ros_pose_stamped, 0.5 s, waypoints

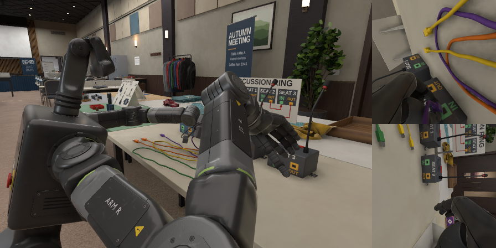R 468 -438 165, 31 -60 -74, 89 46 0, 96, tips 15 -12 123, 21 106 124, 4 106 125, -13 107 122, -28 104 102. L 714 -66 53, 86 0 -50, 9 98 16, 2, tips 11 -35 125, 16 -59 126, 6 -45 63, -10 -43 56, -22 -42 51. Base. Camera 15 -660 365, 58 77 -24, 80 -60 0
right_pose: {position: {x: 0.4683, y: -0.4378, z: 0.1650}, orientation: {x: 0.487, y: 0.796, z: -0.187, w: 0.307}}
right_gripper: {position: 0.0960}
right_thumb: {thumb_x: 0.0150, thumb_y: -0.0120, thumb_z: 0.1231}
right_index: {index_x: 0.0211, index_y: 0.1056, index_z: 0.1242}
right_middle: {middle_x: 0.0040, middle_y: 0.1062, middle_z: 0.1253}
right_ring: {ring_x: -0.0125, ring_y: 0.1067, ring_z: 0.1216}
right_little: {little_x: -0.0282, little_y: 0.1044, little_z: 0.1022}
left_pose: {position: {x: 0.7145, y: -0.0663, z: 0.0532}, orientation: {x: 0.079, y: 0.863, z: 0.047, w: 0.496}}
left_gripper: {position: 0.0022}
left_thumb: {thumb_x: 0.0114, thumb_y: -0.0350, thumb_z: 0.1246}
left_index: {index_x: 0.0164, index_y: -0.0590, index_z: 0.1264}
left_middle: {middle_x: 0.0064, middle_y: -0.0455, middle_z: 0.0626}
left_ring: {ring_x: -0.0105, ring_y: -0.0432, ring_z: 0.0557}
left_little: {little_x: -0.0220, little_y: -0.0416, little_z: 0.0507}
base: {forward: 0.0000, left: 0.0000, turn_left: 0.000}

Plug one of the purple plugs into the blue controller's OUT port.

right_pose: {position: {x: 0.4689, y: -0.4379, z: 0.1648}, orientation: {x: 0.487, y: 0.796, z: -0.187, w: 0.307}}
right_thumb: {thumb_x: 0.0149, thumb_y: -0.0119, thumb_z: 0.1231}
left_pose: {position: {x: 0.7152, y: -0.0651, z: 0.0558}, orientation: {x: 0.107, y: 0.860, z: 0.085, w: 0.492}}
left_gripper: {position: 0.0000}
left_thumb: {thumb_x: 0.0166, thumb_y: -0.0559, thumb_z: 0.1173}
left_index: {index_x: 0.0193, index_y: -0.0373, index_z: 0.1180}
left_ring: {ring_x: -0.0107, ring_y: -0.0435, ring_z: 0.0555}
left_little: {little_x: -0.0215, little_y: -0.0413, little_z: 0.0512}
